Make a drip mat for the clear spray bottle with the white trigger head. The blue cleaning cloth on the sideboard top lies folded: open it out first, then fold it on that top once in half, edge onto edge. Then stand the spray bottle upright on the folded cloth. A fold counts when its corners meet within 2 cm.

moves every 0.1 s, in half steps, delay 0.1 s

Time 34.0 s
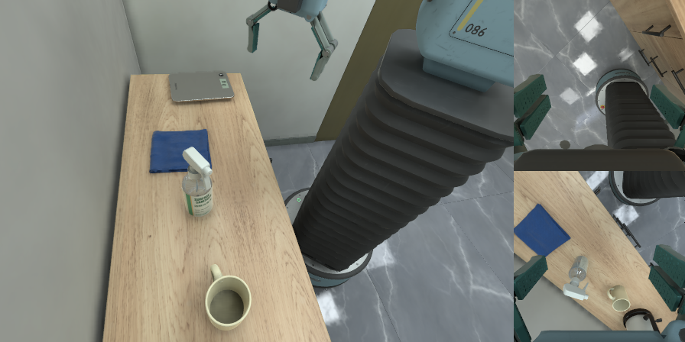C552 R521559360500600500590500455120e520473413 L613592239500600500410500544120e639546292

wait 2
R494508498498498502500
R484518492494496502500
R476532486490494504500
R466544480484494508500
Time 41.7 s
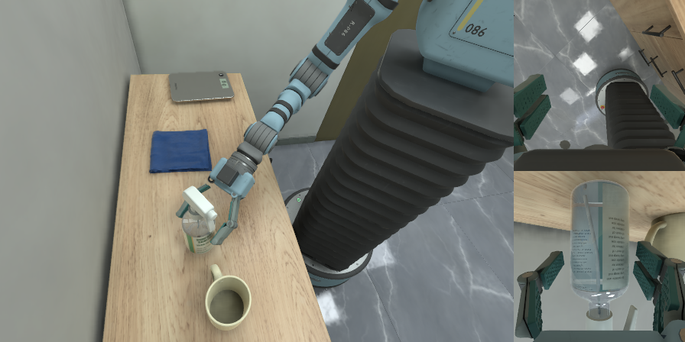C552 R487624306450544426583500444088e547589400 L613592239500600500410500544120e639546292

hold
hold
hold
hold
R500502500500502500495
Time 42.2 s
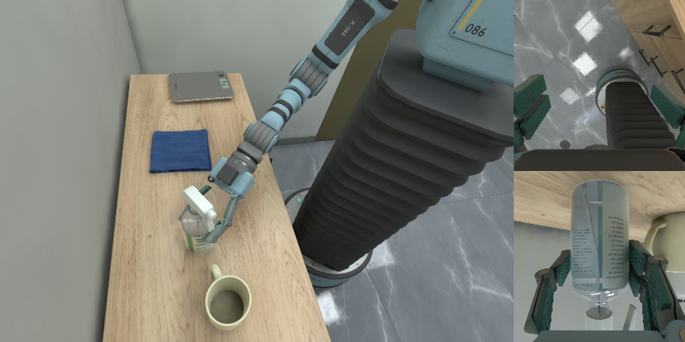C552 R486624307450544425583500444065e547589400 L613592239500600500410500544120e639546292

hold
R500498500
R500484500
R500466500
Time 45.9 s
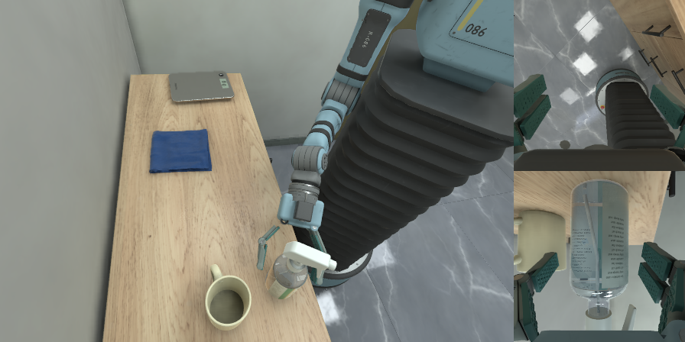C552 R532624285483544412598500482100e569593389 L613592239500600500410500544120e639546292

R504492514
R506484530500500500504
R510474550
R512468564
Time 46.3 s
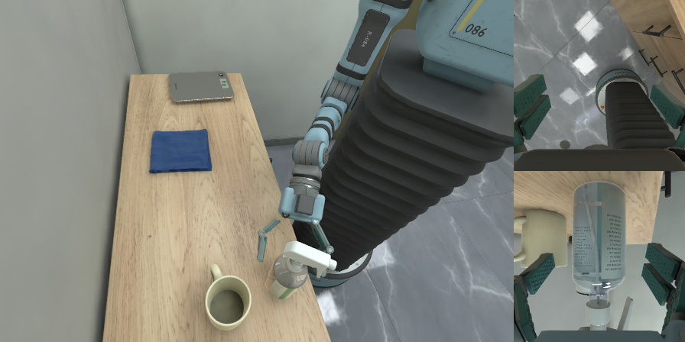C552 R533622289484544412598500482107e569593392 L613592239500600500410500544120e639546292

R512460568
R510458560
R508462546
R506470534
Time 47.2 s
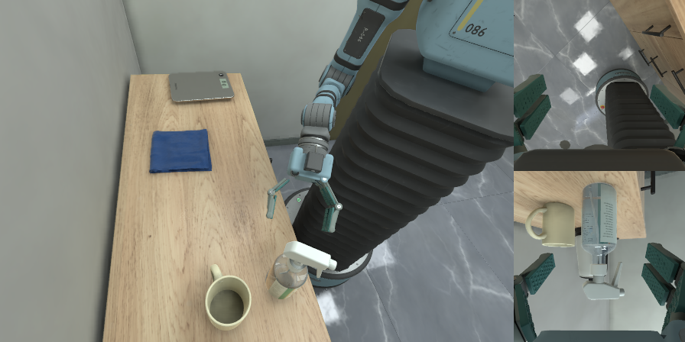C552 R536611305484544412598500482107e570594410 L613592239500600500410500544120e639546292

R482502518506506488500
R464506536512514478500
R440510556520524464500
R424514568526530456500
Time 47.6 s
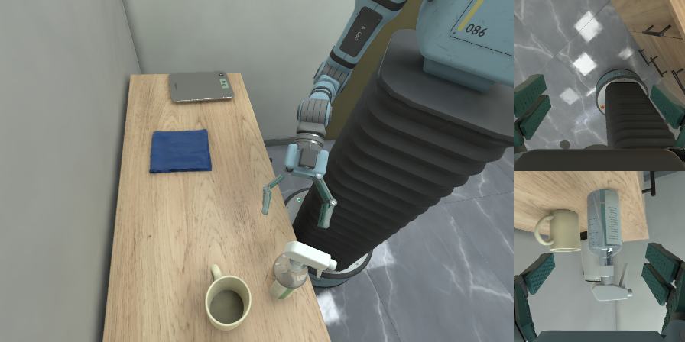C552 R533611308484549414597493478107e565593413 L613592239500600500410500544120e639546292

R418516574530534450500
R420516574530536450500
R426514570528544452500
R434512562524550456500
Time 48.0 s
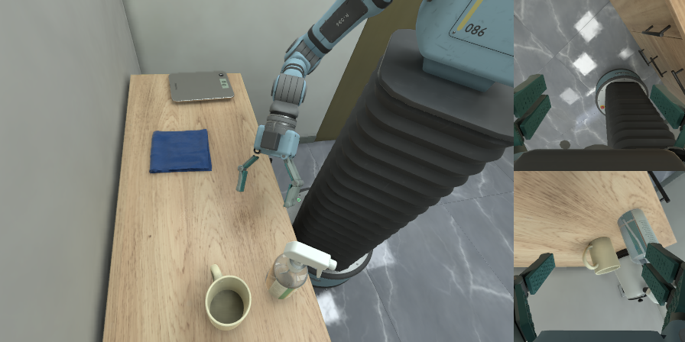C552 R519614321486567427586471457107e541583421 L613592239500600500410500544120e639546292

R440510556520556460500
R444508554518558462500
R446510552518558462500
R446510552518558460500
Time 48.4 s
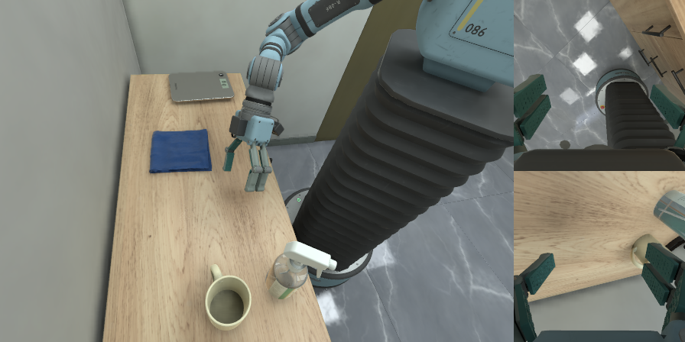C552 R504617335486582445548457423107e528573425 L613592239500600500410500544120e639546292

R448510550518558460500
R448508550518558464494
R450506548516562470500
R454506544516564476485
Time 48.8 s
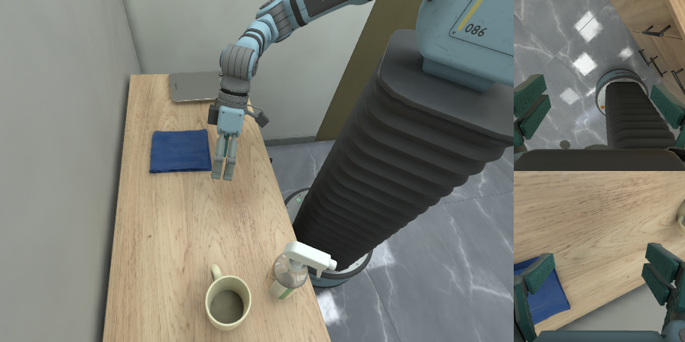C552 R493619345491592461499461408106e521565424 L613592239500600500410500544120e639546292

R456508544516568482500
R456508542516568486489
R456506542516570486500
R458506540516568486489
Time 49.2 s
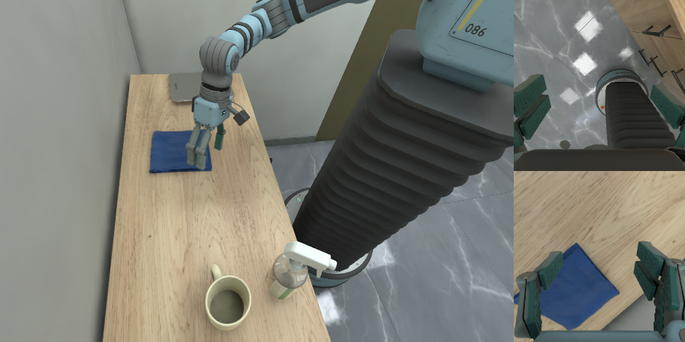C552 R484620354491596475452474417084e518563422 L613592239500600500410500544120e639546292

R458506540516568486500
R458508540516568486489
R460506538514566486500
R464506536514562488494
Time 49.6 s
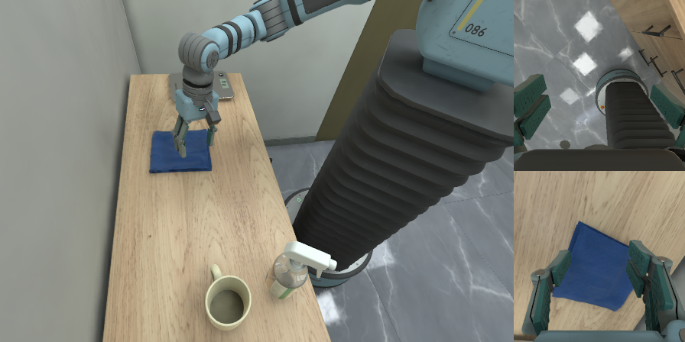C552 R475621363494599489415489448066e516563416 L613592239500600500410500544120e639546292

R470504530512550490500
R478504520510536494500
R490502510506520498500
hold
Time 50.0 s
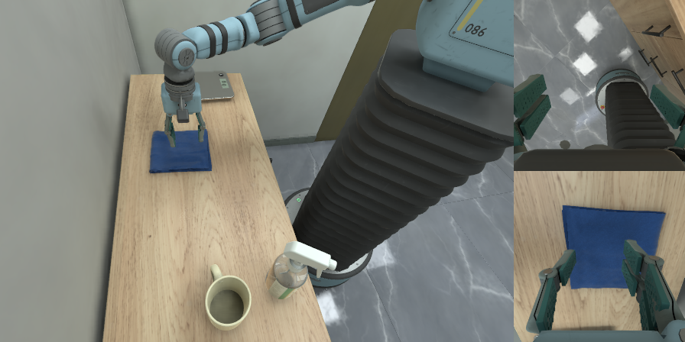C552 R469622369500600498402500482060e514562409 L613592239500600500410500544120e639546292

hold
R500522500
R500546502500500502500
R502560502
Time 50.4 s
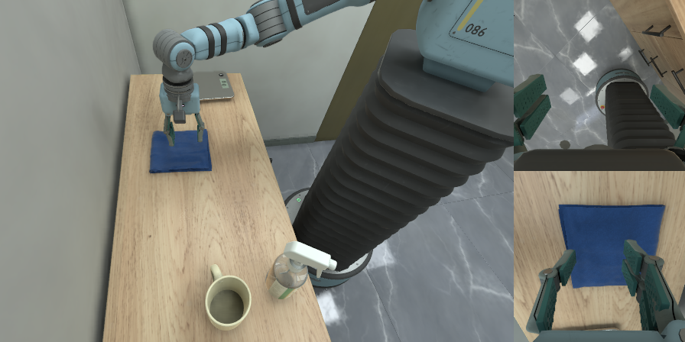C552 R469623369500600500401500485060e515563408 L613592239500600500410500544120e639546292

R502560500502502502500
R502550500
R500538500
R500524500
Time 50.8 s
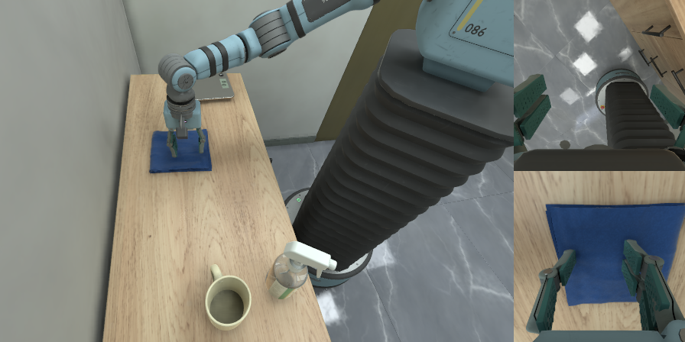C552 R469636370500600501401500486060e517567403 L613592239500600500410500544120e639546292

R504516496
R520508484
R538508470500498502500
R552508460
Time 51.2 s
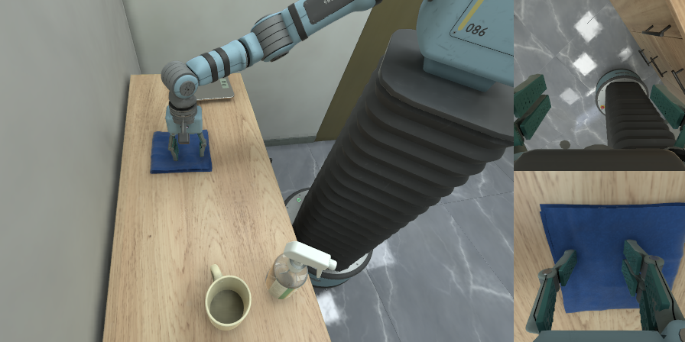C552 R470638369499600501401499486059e518568402 L613592240500600500410500544120e639546292

R560508454498498498500
R564506452498496498500
R564506452
R566506452
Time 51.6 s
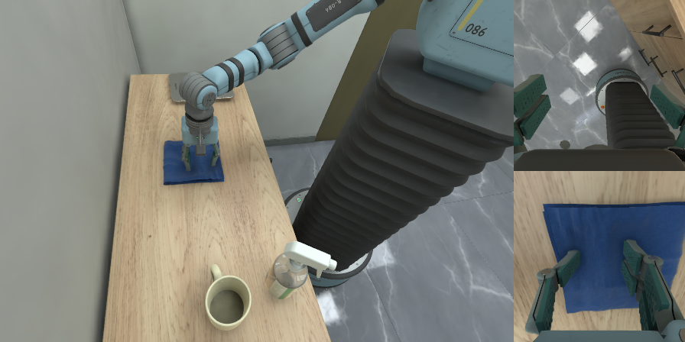C552 R481638360498600500401498484058e523573403 L613592240500600500410500544120e639546292

R566506452500498496500
R564506452
R564506450500496498500
R566506450
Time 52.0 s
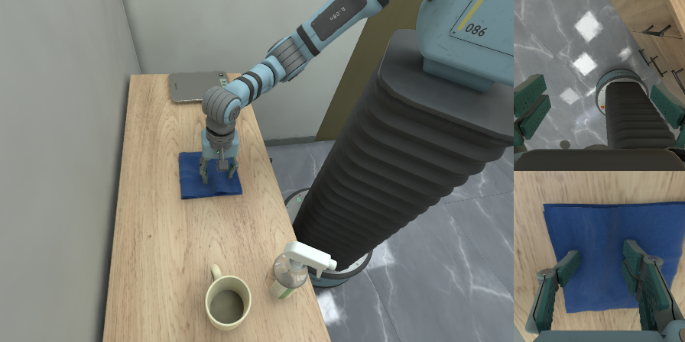C552 R493638351498600501402498483059e530579399 L613592240500600500410500544120e639546292

R566506452
R564506452500498496500
R564506452500496496500
R564506452
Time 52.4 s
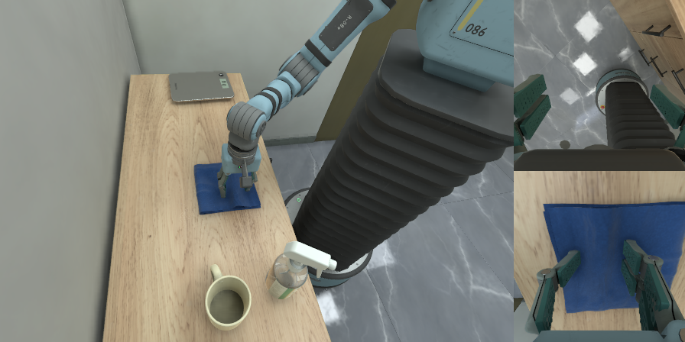C552 R506638341498600501402498481058e539584392 L613592240500600500410500544120e639546292

R564506452500498498500
R556506458500498498500
R548506464
R528506480500498498500
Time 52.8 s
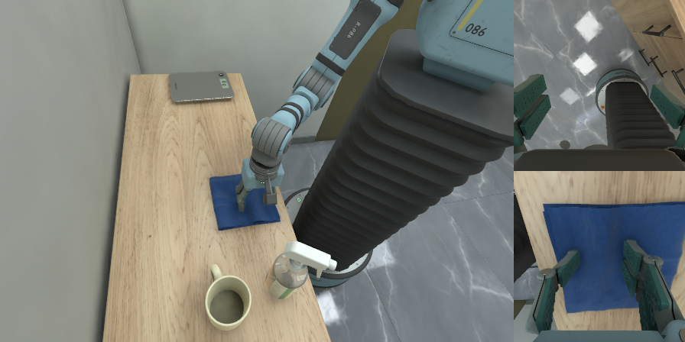C552 R518638332498600501402498479059e548587384 L613592240500600500410500544120e639546292

R514506492
hold
hold
R502490500
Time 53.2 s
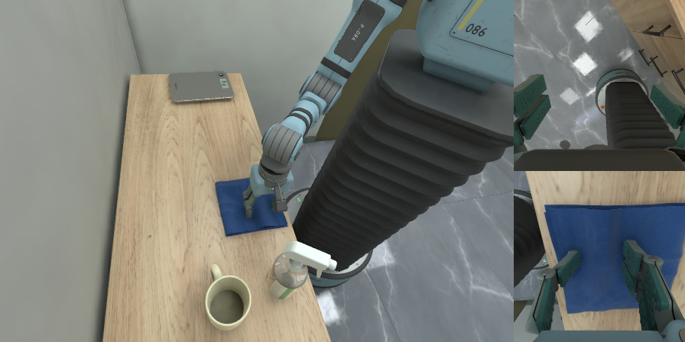C552 R522638329498600501402498479059e551587381 L613592240500600500410500544120e639546292

R508474504498498498490
R524470514498496502490
R542474528498494504479
R544484530498494504500 L502498502
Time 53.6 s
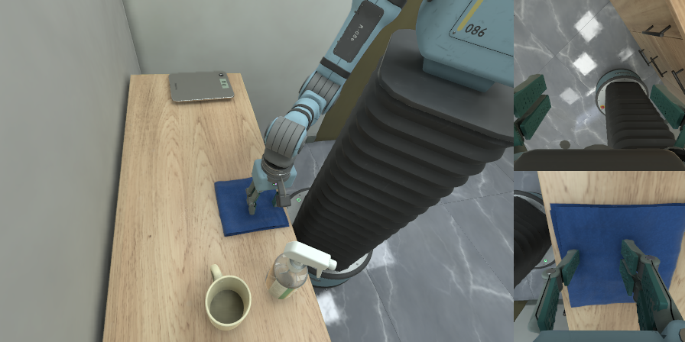C552 R524634330498600499403498477049e552588383 L613592239500600500410500544120e639546292

R538490524500496502500
R522496514
hold
R500500502
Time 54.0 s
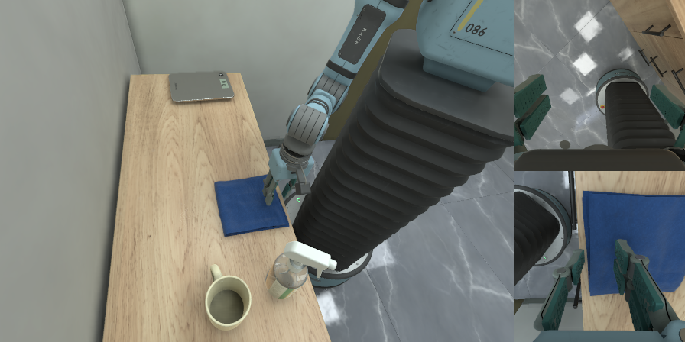C552 R531632335495600498403495475038e559591388 L613592240500600500410500544120e639546292

hold
hold
R504516494500500496489
R508530486502500494500
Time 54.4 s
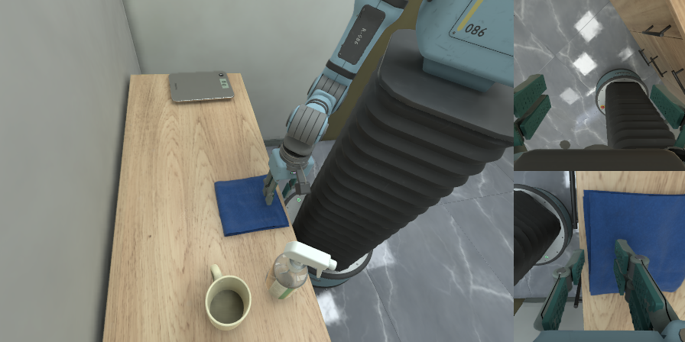C552 R531632335496600499403495475038e559591388 L613592239500600500410500544120e639546292

R506530488
R502522494500500498493
R498514498
R494506498498500500493
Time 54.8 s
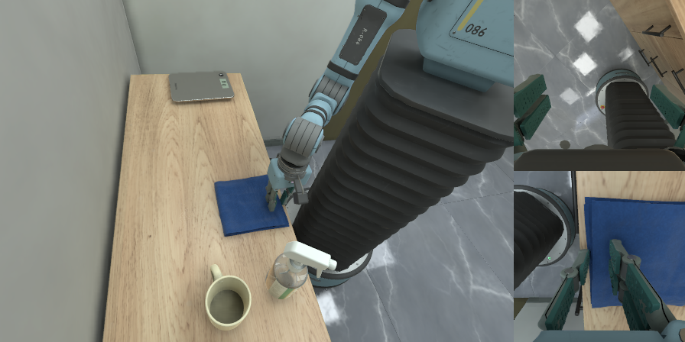C552 R532637333499600500403499475020e559591386 L613592239500600500410500544120e639546292

R492502498
R490502498500500500494
R490502498
R490504498
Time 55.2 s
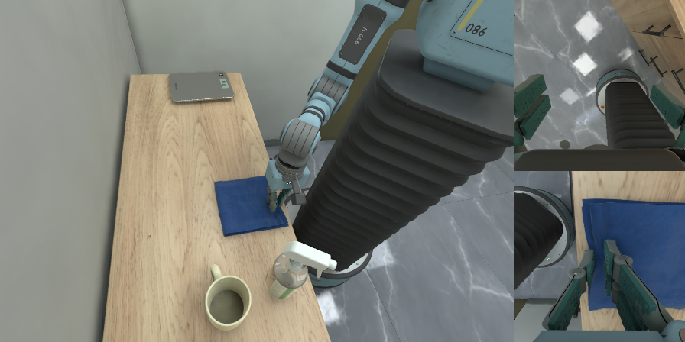C552 R531638333499600499403499475007e558591386 L613592240500600500410500544120e639546292

R490504498500500500495
R492504500
R494504500 L498500500
R496504500
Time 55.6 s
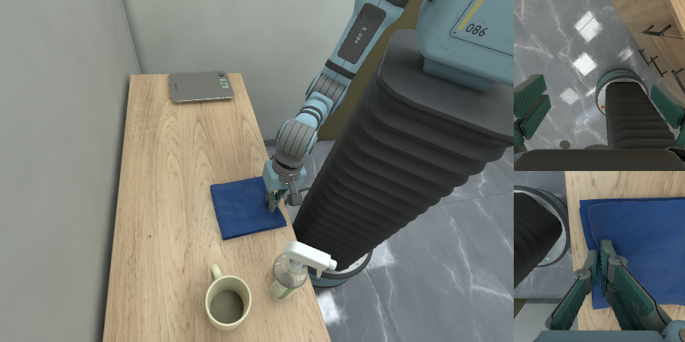C552 R529638332499600500403499475002e556590385 L613592240500600500410500544120e639546292

R494488498498498502500
R492468498494498502500
R494456500492500500500
R496456502494500500500
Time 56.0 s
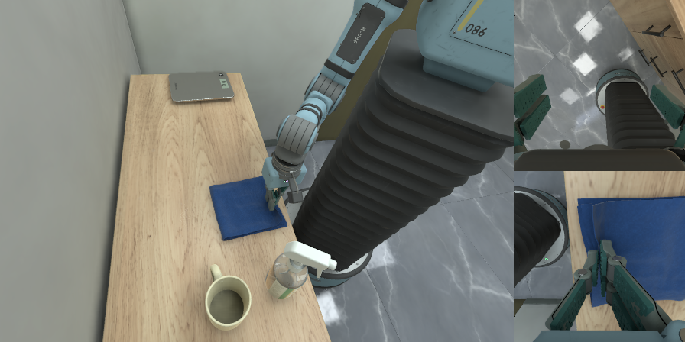C552 R528635332498600498403497474001e556590386 L613592239500600500410500544120e639546292

R498470500496500500500
hold
hold
hold
